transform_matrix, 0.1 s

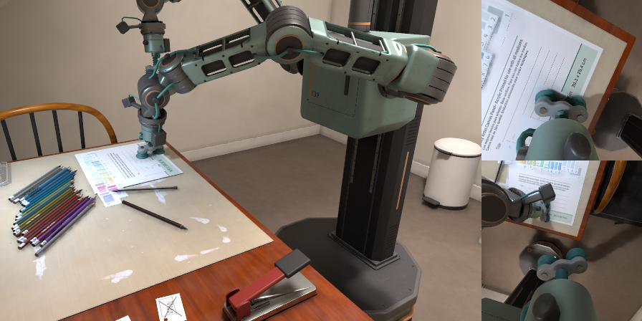R 572 -220 192, 4 13 -99, 47 -88 -10, 40. L 639 -126 3, 3 -30 -95, -98 -17 2, 40. Camera 894 777 381, -47 -79 -40, -86 51 0
right matrix: 0.880 0.472 0.042 0.572 0.464 -0.876 0.133 -0.220 0.100 -0.098 -0.990 0.192; gripper: 0.040
left matrix: 0.172 -0.984 0.035 0.639 -0.937 -0.175 -0.301 -0.126 0.303 0.019 -0.953 0.003; gripper: 0.040

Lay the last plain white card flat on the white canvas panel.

right matrix: 0.880 0.473 0.042 0.573 0.464 -0.876 0.133 -0.220 0.100 -0.097 -0.990 0.192
left matrix: 0.173 -0.984 0.032 0.639 -0.937 -0.175 -0.303 -0.125 0.304 0.022 -0.952 0.001
